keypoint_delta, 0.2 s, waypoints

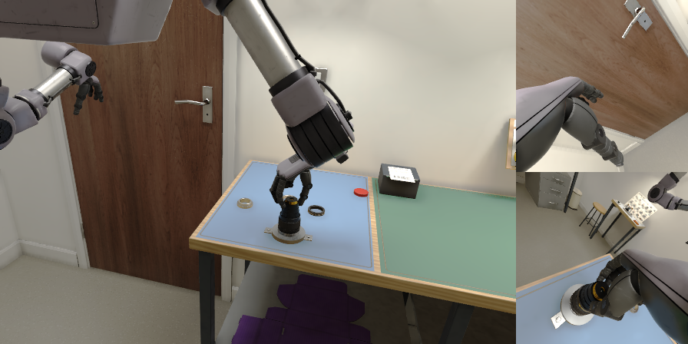R 108 442 824, 0 100 0, -97 0 -23, 33, tips 15 21 124, 22 69 125, 5 68 125, -11 40 63, -27 38 57. L -551 292 1167, -25 94 24, -23 18 -96, 96, tips 15 12 123, 26 -105 124, 5 -106 125, -16 -106 122, -40 -102 103. Base. Camera 544, 2 40 92, 100 -5 0

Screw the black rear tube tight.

R500500499486501482514501520t501505499i500496499m500496499r500500497l500500499 L500500500 B500500500
